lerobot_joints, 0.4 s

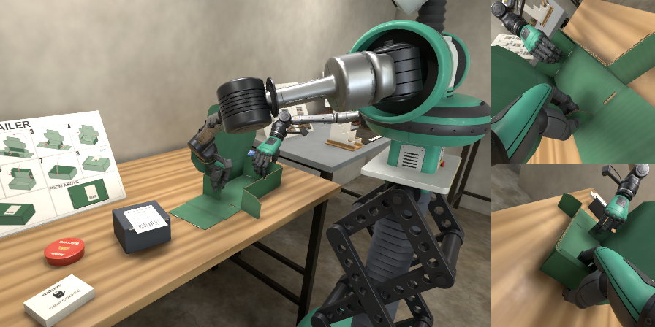R joints 41 32 -52 74 -91 66 106, 471 -96 816, 0 9 -100, -3 100 9, 37, tips 15 27 125, 21 79 126, 4 79 126, -13 77 122, -27 74 109. L joints 74 45 -104 78 124 -37 -91, 510 160 825, 24 -1 -97, 6 100 1, 0, tips 15 -40 123, 23 -52 125, 6 -51 122, -10 -43 56, -22 -42 51. Torso joints 333. Base. Camera -142 920 1308, 54 -76 -36, -80 -60 6
{"right_j1.pos": 40.8, "right_j2.pos": 32.1, "right_j3.pos": -51.6, "right_j4.pos": 73.9, "right_j5.pos": -91.1, "right_j6.pos": 65.7, "right_j7.pos": 106.4, "right_grip.pos": 38, "right_thumb_x.pos": 15.5, "right_thumb_y.pos": 27.3, "right_thumb_z.pos": 124.6, "right_index_x.pos": 21.0, "right_index_y.pos": 79.0, "right_index_z.pos": 125.5, "right_middle_x.pos": 4.0, "right_middle_y.pos": 79.0, "right_middle_z.pos": 125.7, "right_ring_x.pos": -12.7, "right_ring_y.pos": 77.0, "right_ring_z.pos": 122.2, "right_little_x.pos": -27.3, "right_little_y.pos": 73.6, "right_little_z.pos": 109.1, "left_j1.pos": 74.4, "left_j2.pos": 45.3, "left_j3.pos": -103.8, "left_j4.pos": 77.5, "left_j5.pos": 123.6, "left_j6.pos": -37.1, "left_j7.pos": -90.6, "left_grip.pos": 0, "left_thumb_x.pos": 15.2, "left_thumb_y.pos": -40.3, "left_thumb_z.pos": 122.9, "left_index_x.pos": 23.3, "left_index_y.pos": -52.2, "left_index_z.pos": 125.2, "left_middle_x.pos": 5.9, "left_middle_y.pos": -50.8, "left_middle_z.pos": 122.4, "left_ring_x.pos": -9.9, "left_ring_y.pos": -42.8, "left_ring_z.pos": 55.8, "left_little_x.pos": -21.9, "left_little_y.pos": -41.8, "left_little_z.pos": 50.6, "t1.pos": 332.6, "forward.pos": 0.0, "left.pos": 0.0, "turn_left.pos": 0.0}

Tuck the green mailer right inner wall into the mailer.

{"right_j1.pos": 40.5, "right_j2.pos": 32.4, "right_j3.pos": -50.7, "right_j4.pos": 72.9, "right_j5.pos": -89.9, "right_j6.pos": 65.9, "right_j7.pos": 105.0, "right_grip.pos": 32, "right_thumb_x.pos": 14.5, "right_thumb_y.pos": 32.5, "right_thumb_z.pos": 124.6, "right_index_x.pos": 20.8, "right_index_y.pos": 79.0, "right_index_z.pos": 125.0, "right_middle_x.pos": 4.0, "right_middle_y.pos": 78.7, "right_middle_z.pos": 125.6, "right_ring_x.pos": -12.5, "right_ring_y.pos": 74.9, "right_ring_z.pos": 121.8, "right_little_x.pos": -27.4, "right_little_y.pos": 73.1, "right_little_z.pos": 109.1, "left_j1.pos": 73.4, "left_j2.pos": 44.4, "left_j3.pos": -103.7, "left_j4.pos": 75.8, "left_j5.pos": 124.2, "left_j6.pos": -37.6, "left_j7.pos": -91.5, "left_grip.pos": 0, "left_thumb_x.pos": 21.7, "left_thumb_y.pos": -78.6, "left_thumb_z.pos": 100.2, "left_index_x.pos": 18.5, "left_index_y.pos": -31.7, "left_index_z.pos": 114.0, "left_middle_x.pos": 4.5, "left_middle_y.pos": -34.5, "left_middle_z.pos": 112.9, "left_ring_x.pos": -10.1, "left_ring_y.pos": -43.0, "left_ring_z.pos": 55.7, "left_little_x.pos": -21.2, "left_little_y.pos": -41.0, "left_little_z.pos": 51.0, "t1.pos": 332.2, "forward.pos": 0.0, "left.pos": -0.2, "turn_left.pos": 0.0}
